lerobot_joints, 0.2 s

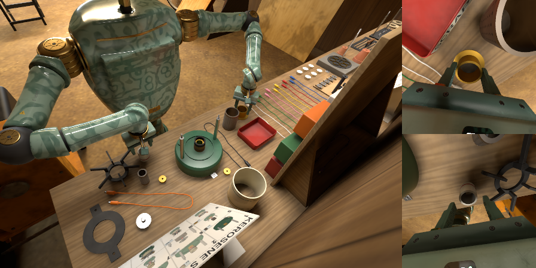R joints 86 41 -100 130 -126 99 59, 295 -139 74, -17 0 -99, -1 -100 0, 62. L joints 92 80 -111 121 -128 83 -40, 346 382 40, 1 0 -100, -86 -50 -1, 54. Torso joints 378. Base. Camera 782 -257 746, -47 41 -78, 60 80 6
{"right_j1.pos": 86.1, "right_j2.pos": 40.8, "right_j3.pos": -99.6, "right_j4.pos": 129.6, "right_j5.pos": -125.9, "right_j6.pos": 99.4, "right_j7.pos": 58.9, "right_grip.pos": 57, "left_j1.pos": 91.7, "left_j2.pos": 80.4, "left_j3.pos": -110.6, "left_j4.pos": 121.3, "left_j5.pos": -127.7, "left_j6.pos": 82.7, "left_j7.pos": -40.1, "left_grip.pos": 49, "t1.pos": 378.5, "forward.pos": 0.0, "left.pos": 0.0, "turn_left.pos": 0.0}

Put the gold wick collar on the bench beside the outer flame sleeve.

{"right_j1.pos": 86.1, "right_j2.pos": 40.8, "right_j3.pos": -99.6, "right_j4.pos": 129.6, "right_j5.pos": -125.9, "right_j6.pos": 99.4, "right_j7.pos": 58.9, "right_grip.pos": 57, "left_j1.pos": 90.6, "left_j2.pos": 79.9, "left_j3.pos": -110.9, "left_j4.pos": 120.8, "left_j5.pos": -128.0, "left_j6.pos": 81.3, "left_j7.pos": -39.0, "left_grip.pos": 42, "t1.pos": 378.5, "forward.pos": 0.2, "left.pos": 0.0, "turn_left.pos": 0.0}
